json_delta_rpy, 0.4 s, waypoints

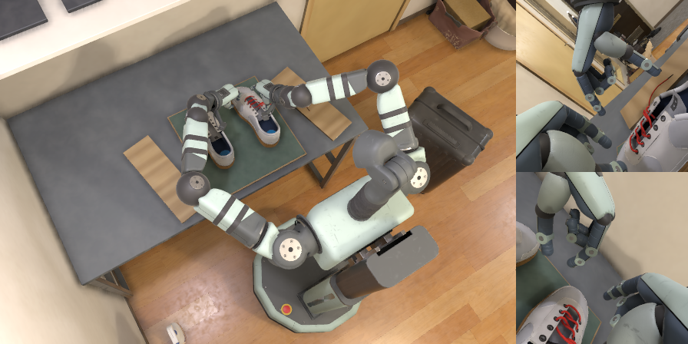R 563 -17 928, 10 6 -99, 99 5 11, 58, tips 12 -9 104, 13 87 104, 5 37 62, -8 34 55. L 597 63 927, 5 -29 -95, -27 92 -30, 9, tips 13 -24 104, 13 -55 105, 5 -37 63, -8 -34 56. Base. Camera -35 455 2260, 26 -23 -94, -52 -85 6

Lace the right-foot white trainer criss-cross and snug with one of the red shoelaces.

{"right": {"position": {"x": 0.0, "y": 0.2, "z": -9.0}, "rotation": {"roll": -4.7, "pitch": 0.7, "yaw": -1.3}, "grip": 0.39, "thumb": {"thumb_x": 0.1, "thumb_y": 18.9, "thumb_z": 0.9}, "index": {"index_x": -0.5, "index_y": -20.0, "index_z": 0.7}, "middle": {"middle_x": 0.0, "middle_y": 0.1, "middle_z": -0.7}, "ring": {"ring_x": 0.0, "ring_y": 0.0, "ring_z": 0.1}}, "left": {"thumb": {"thumb_x": 0.1, "thumb_y": 0.5, "thumb_z": -0.1}, "index": {"index_x": 0.0, "index_y": -0.7, "index_z": 0.2}, "middle": {"middle_x": -0.1, "middle_y": -0.5, "middle_z": -0.4}, "ring": {"ring_x": 0.0, "ring_y": -0.3, "ring_z": -0.4}}, "base": {"forward": -0.1, "left": 0.0, "turn_left": 0.0}}
